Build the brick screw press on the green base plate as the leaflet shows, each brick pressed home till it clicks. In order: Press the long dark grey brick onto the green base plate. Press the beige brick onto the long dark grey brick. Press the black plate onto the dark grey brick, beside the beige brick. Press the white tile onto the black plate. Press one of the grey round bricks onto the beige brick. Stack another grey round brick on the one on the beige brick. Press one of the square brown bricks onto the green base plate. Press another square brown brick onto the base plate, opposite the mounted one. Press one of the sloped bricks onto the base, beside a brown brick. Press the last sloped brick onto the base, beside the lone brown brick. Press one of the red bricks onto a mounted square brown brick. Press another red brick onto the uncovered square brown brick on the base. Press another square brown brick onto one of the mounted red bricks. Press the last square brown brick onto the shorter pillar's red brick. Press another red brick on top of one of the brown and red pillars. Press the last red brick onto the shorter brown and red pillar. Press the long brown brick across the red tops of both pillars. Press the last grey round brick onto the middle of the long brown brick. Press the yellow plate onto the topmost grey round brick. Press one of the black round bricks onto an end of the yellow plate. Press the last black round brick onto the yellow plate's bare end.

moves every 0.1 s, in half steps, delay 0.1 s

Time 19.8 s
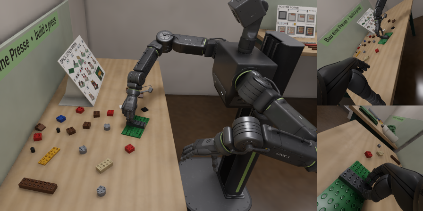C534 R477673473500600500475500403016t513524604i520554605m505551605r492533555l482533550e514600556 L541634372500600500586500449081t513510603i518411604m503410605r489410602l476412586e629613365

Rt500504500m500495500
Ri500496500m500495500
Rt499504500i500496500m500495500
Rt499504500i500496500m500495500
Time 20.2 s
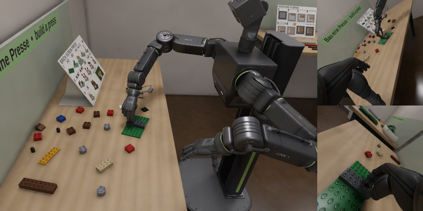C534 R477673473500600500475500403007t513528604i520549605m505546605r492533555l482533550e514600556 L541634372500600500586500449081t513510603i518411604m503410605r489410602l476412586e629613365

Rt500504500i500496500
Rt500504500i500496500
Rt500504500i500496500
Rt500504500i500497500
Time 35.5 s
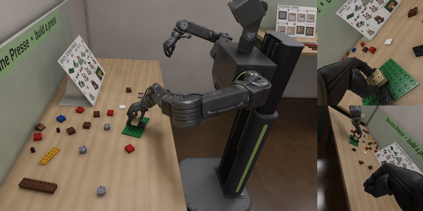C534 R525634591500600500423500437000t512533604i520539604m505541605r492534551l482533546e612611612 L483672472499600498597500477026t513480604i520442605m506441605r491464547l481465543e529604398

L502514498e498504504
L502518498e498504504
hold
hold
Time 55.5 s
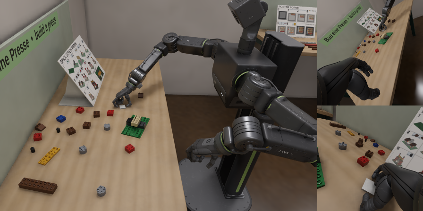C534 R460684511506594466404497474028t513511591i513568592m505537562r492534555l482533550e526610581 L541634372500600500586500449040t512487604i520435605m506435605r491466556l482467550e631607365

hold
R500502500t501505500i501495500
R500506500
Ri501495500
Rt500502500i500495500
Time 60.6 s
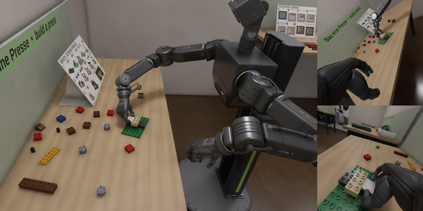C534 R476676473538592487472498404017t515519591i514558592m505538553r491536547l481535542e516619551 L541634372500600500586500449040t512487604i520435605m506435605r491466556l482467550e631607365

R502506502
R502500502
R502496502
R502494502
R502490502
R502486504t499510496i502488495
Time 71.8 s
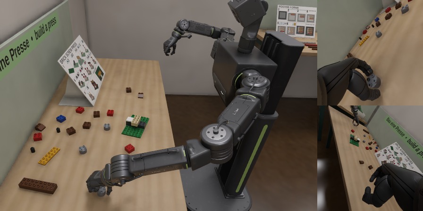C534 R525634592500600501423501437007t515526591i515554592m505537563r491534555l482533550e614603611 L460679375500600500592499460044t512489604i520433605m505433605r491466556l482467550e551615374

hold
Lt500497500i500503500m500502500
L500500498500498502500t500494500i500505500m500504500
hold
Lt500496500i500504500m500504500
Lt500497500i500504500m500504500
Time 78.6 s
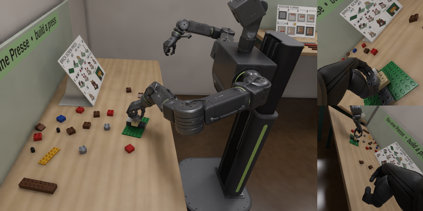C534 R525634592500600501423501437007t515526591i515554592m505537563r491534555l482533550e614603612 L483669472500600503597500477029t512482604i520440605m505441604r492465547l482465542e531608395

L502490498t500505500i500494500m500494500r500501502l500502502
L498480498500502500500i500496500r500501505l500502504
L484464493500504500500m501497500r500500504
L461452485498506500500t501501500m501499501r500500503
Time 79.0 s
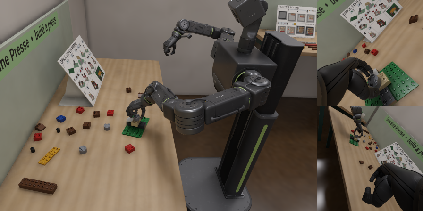C534 R525634592500600501423501437007t515526591i515554592m505537563r491534555l482533550e614603611 L483667472501600503597500477038t512486604i520435605m505435604r492466551l482467545e531607394

L425456475498510500500l501500504e494468506
L395472466498514500500r500500502e491474514
L374496459498516502500
L368512457498516502500r500500502
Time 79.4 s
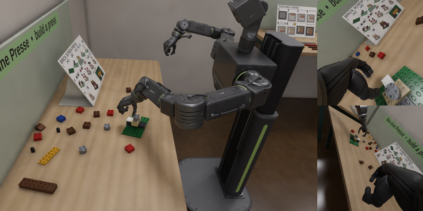C534 R525634592500600501423501437007t515526591i515554592m505537563r491534555l482533550e614603611 L470661468501600502596499471039t513487604i520435605m506434605r492465553l482467549e530602395

L384526460498514502500
L409532467498512502500
L439532478498508504500r500501501
L463528485498506504500
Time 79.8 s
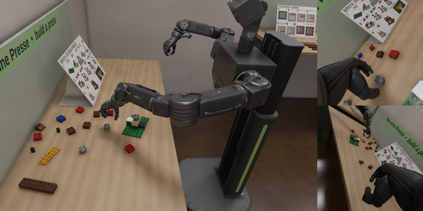C534 R525634592500600501423501437007t515526591i515554592m505537563r491534555l482533550e614603611 L452665462502600500593498463039t513487604i520435605m506434605r492466555l482467550e527605401

hold
hold
L500502498
hold
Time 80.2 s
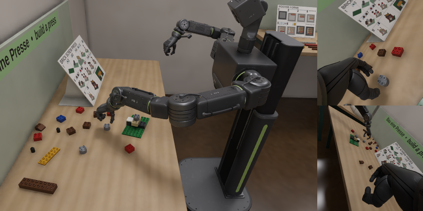C534 R525634592500600501423501437007t515526591i515554592m505537563r491534555l482533550e614603611 L449668461501600500592499461039t513487604i520435605m506434605r492466555l482467550e526607404

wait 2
L500518510t500502500i500497500m500498500
L499538518
L499552520502500502500i500498500
L499552516e495526524
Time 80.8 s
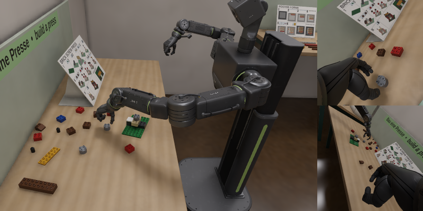C534 R525634592500600501423501437007t515526591i515554592m505537563r491534555l482533550e614603611 L448670462500600500592500461042t513488604i520433605m506433605r492466555l482467550e526609406

L500542508
L502530502
L502518500
L504508500500500500500
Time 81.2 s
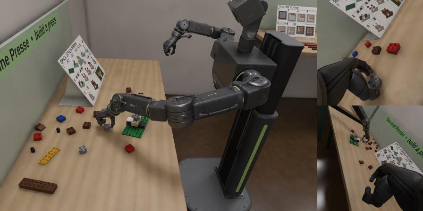C534 R525634592500600501423501437007t515526591i515554592m505537563r491534555l482533550e614602611 L448678464500600500592500461043t513488604i520432605m506433605r492466555l482467550e525613409

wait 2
L502498498
hold
Lt500495500i500505500m500505500
hold
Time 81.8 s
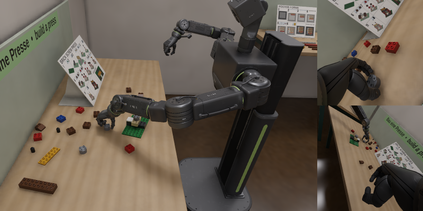C534 R525634592500600501423501437007t515526591i515554592m505537563r491534555l482533550e614602611 L448679464500600500592500461043t513488604i520433605m506433605r492466555l482467550e525613409

L500498496t500495500i500505500m500505500
Lt500496500i500505500m500505500
Lt500497500i500504500m500505500
Lt500497500i500504500m500505500
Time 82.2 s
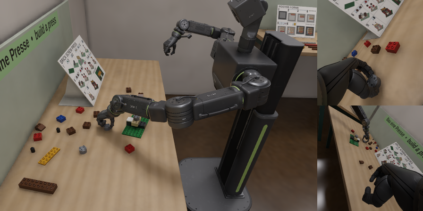C534 R525634592500600501423501437007t515526591i515554592m505537563r491534555l482533550e614602611 L448679464500600500592500461030t513482604i520440605m506440605r492466555l482467550e525613409

Lt500500501i500504500m500505500
Lt500501500i500504500m500500499
L504496500t500495499i499501500m500502499
L504488500t501484497i499504499m499506498r500499498l500500499
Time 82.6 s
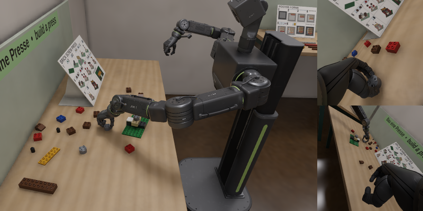C534 R525634592500600501423501437007t515526591i515554592m505537563r491534555l482533550e614602611 L448679464500600500592500461029t513484605i520443605m506442605r492466555l482467550e525613409

L510474500498502500500t502478494i499507498m499510497r500500497l500500498
L520458503500506500500t501484496i499507498m500509497
L540444508500514500500t501484496i499509498m500510497r500500498l501500498
L567434513500522500500r500500498l501500498
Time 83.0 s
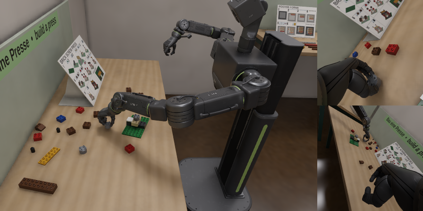C534 R525634592500600501423501437007t515526591i515554592m505537563r491534555l482533550e614602611 L449675464500600500592500460025t513480604i520442605m505443605r492466553l482467548e525612407

L589432519500528500500t501481495i499510497m500511496r500500498e520454445
L603432520500530500500t501479494i498511497m500512496r500500498l500500498
L609440522500532498500t502476493m499513495r500500498l500500498
L613450524500532498500t502476492i498511497m499513495r500500498
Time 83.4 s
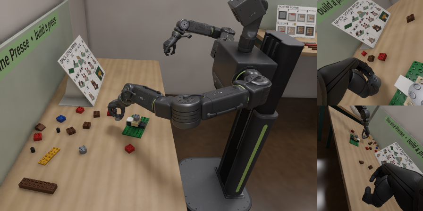C534 R525634592500600500423501437007t515526591i515554592m505537563r491534555l482533550e614602611 L463664467499600500585501447025t513481604i520443605m506443605r492466550l483467546e529605399

L605464522500528498500l500499498
L587480517500524498500r499499498
L564496512500518498500
L542506508502512498500e506498490
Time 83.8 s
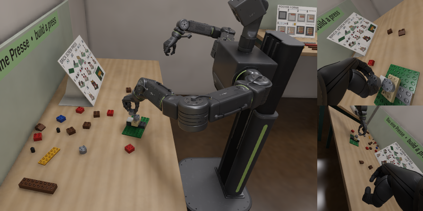C534 R525634592500600501423501437007t515526591i515554592m505537563r491534555l482533550e614602611 L479659471499600499576501435024t513480604i520443605m505443605r492466548l482466543e533601391

L524510503
L512506502
L506502500500502498500
hold
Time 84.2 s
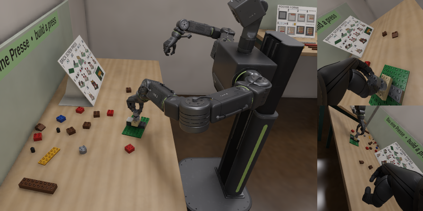C534 R525634592500600501423501437007t515526591i515554592m505537563r491534555l482533550e614603611 L483660472499600500573501432024t513480604i520443605m505443605r491466548l482466543e534601390

hold
L502498498
hold
L502500498502502500500
L502504498
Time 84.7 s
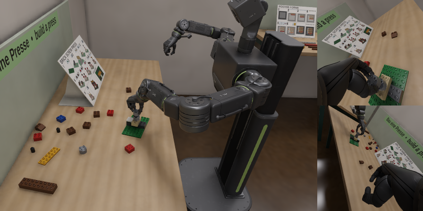C534 R525634592500600501423501437007t515526591i515554592m505537563r491534555l482533550e614603611 L483660472500600500573500431024t513480604i520443605m505443605r491466548l482466543e534601390

L502508498504502498500
L502508500504502498500
L502508500502502498500
L502506498
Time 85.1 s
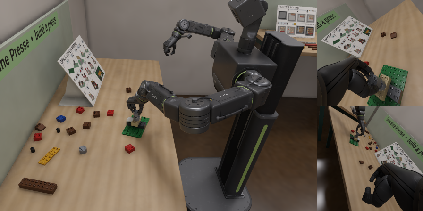C534 R525634592500600501423501437007t515526591i515554592m505537563r491534555l482533550e614603611 L483661472501600502572500430024t513480604i520443605m505443605r491466548l482466543e534602390

L502506498t501477493r500499499l500499499
L502508498
L502510498
L502512498
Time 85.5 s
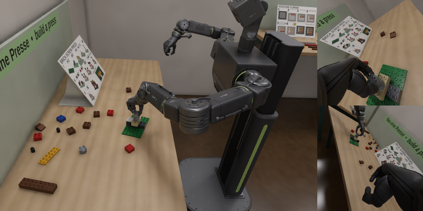C534 R525634592500600501423501437007t515526591i515554592m505537563r491534555l482533550e614603611 L483662472501600502571500430024t513480604i520443605m505443605r491465547l482465542e534603390

L502518498
L502522498
hold
L502516498
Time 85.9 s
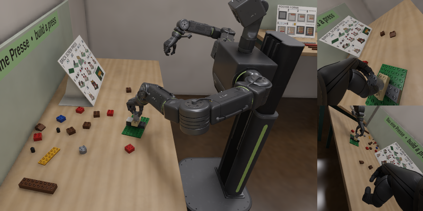C534 R526634592500600501423501437007t515526591i515554592m505537563r491534555l482533550e614603612 L483664472501600502571501430024t513480604i520443605m505444605r491465547l482465542e534603390

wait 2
L502506498t500488497i500505499m500506498
L502498498t500499500i500500501m500500501
Lt500501500i500499500m500499500
Lt500501500i500498500m500499500
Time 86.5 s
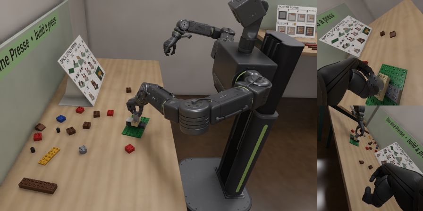C534 R525634592500600501423501437007t515526591i515554592m505537563r491534555l482533550e614603612 L483663472501600501571500430027t513482604i520442606m505443606r491465547l482465542e533604390

L504498498t500501500m500498500
L504496498t500502500i500497500m500497500
L504490498t500506500i500494500m500492500r500500501l500501503
L502482500t500504500r500501505
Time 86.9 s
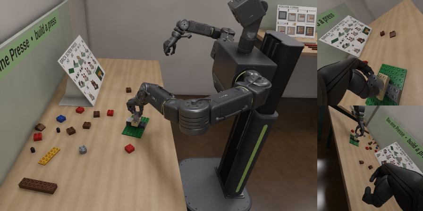C534 R525634592500600501423501437007t515526591i515554592m505537563r491534555l482533550e614603611 L483663472501600502571500430032t513484604i520439605m505440605r492465547l482465542e534603390

L498468502500498502500t500502500m500496500r500501504l500502505
L490456506496494504500l500501502
L479448515492486506500r500500504l500500501
L467448523488480508500l501500501e474464543
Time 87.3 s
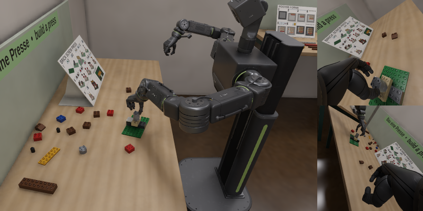C534 R525634592500600501423501437007t515526591i515554592m505537563r491534555l482533550e614603611 L482658473500600501573500431040t513487604i520435606m505434605r492466551l481467547e533602390

L463458527488478510500r500500504l500500502e472468549
L467470527490482510500r500500502l500500501e476476545
L479484517494488506500l500500501
Ll501500501
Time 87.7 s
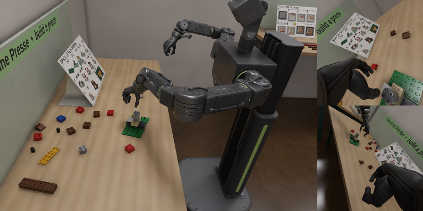C534 R525634592500600501423501437007t515526591i515554592m505537563r491534555l482533550e614603611 L476652477496600494580500440040t513487604i520435606m505434605r492466555l482467548e529596397

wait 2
Ll500500501
hold
B500498501
B502493506
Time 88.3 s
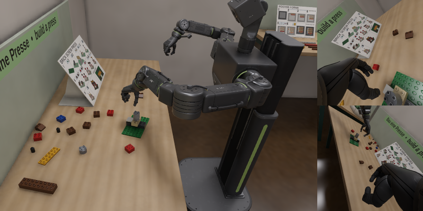C534 R525634592500600501423501437007t515526591i515554592m505537563r491534555l482533550e614603611 L475651477495600493581500441040t513487604i520435606m505434605r492466556l482467550e528596399

B504485513
B506477520
B508469526
B510462532
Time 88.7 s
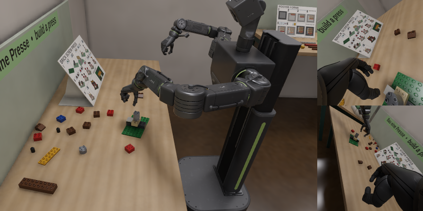C534 R520633594500600501425501434007t515526591i515554592m505537563r491534555l482533550e608603617 L474651478495600494583500444040t513487604i520435606m505434605r492466556l482467550e530596402

B512456538
B514451544
B516445548
B517441551
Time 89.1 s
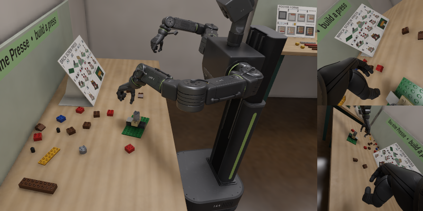C534 R503634601500600501432501426007t515526591i515554592m505537563r491534555l482533550e588603633 L469651481496600493588500453040t513487604i520435606m505434605r492466556l482467550e533596411

B518438554
B519435556
B520434557
B520434558
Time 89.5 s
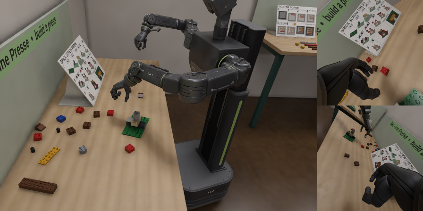C534 R476634608500600501445501417007t515526591i515554592m505537563r491534555l482533550e555603653 L462651484497600492595500468040t513487604i520435606m505434605r492466556l482467550e536596425

B520434557
B519435556
B518438554
B517442551
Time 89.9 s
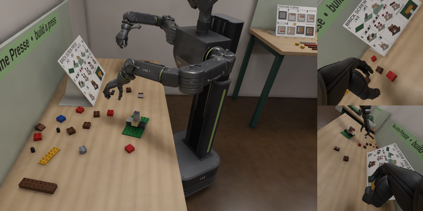C534 R446634611500600501459501409007t515526591i515554592m505537563r491534555l482533550e517603668 L453651486499600492599500484040t513487604i520435606m505434605r492466556l482467550e536596440

B516447546
B514452542
B512457537
B510463532
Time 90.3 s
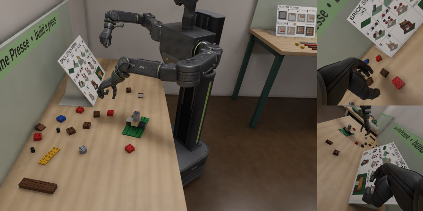C534 R422634609500600501473501404007t515526591i515554592m505537563r491534555l482533550e484603675 L446651486500600492600500498040t513487604i520435606m505434605r492466556l482467550e535596452

B507471525
L503498500 B505479518
B503487511
B502494505
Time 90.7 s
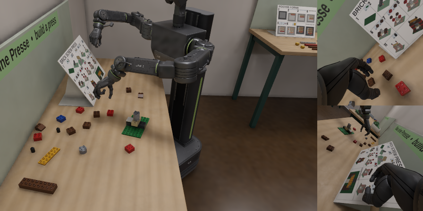C534 R408634606500600501480501402007t515526591i515554592m505537563r491534555l482533550e465603678 L442651486501600492600500505040t513487604i520435606m505434605r492466556l482467550e533596459

hold
hold
hold
hold
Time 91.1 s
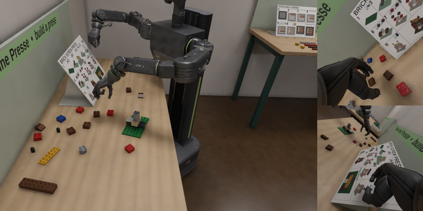C534 R407634606500600501481501402007t515526591i515554592m505537563r491534555l482533550e463603678 L441651486500600492600500506040t513487604i520435606m505434605r492466556l482467550e533596459

L490512503497496500500t500502500i500497500m500498500
L478528503493492500500
L464554505488484499500i500498500
L455572506486480499500
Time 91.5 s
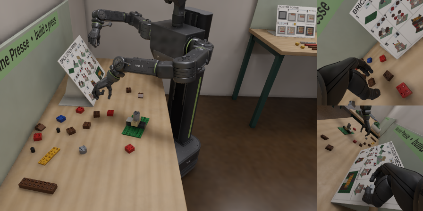C534 R407634606500600501481501402007t515526591i515554592m505537563r491534555l482533550e463603678 L440653486501600491600500508043t512488604i520433606m505433605r492466556l482467550e531597460

L460572507487480500500
L468562506488484499500
L479544504492488501500
L488530503494492501500
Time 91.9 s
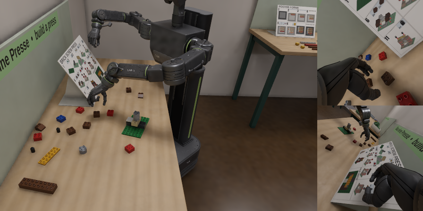C534 R407634606500600501481501402007t515526591i515554592m505537563r491534555l482533550e463603678 L433664486504599484598499518044t512489604i520432606m505432605r492466556l482467550e521603465

L494516501
hold
hold
hold
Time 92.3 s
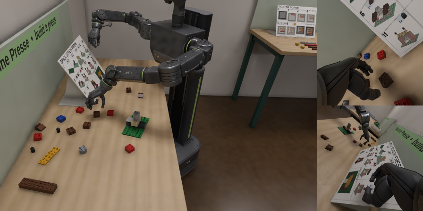C534 R407634606500600501481501402007t515526591i515554592m505537563r491534555l482533550e463603678 L431668487504598482598500522044t512489604i520432606m505432605r492466556l482467550e518605467

hold
L497518508e488504509
L493538515498502499500
L492552517
L495552514
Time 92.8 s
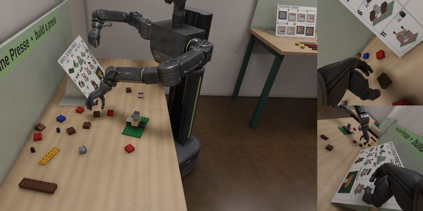C534 R407634606500600501481501402007t515526591i515554592m505537563r491534555l482533550e463603678 L430671488504598482598500522044t512489604i520432606m505432605r492466556l482467550e517606468

L498542506
L500530503
L502518501
hold
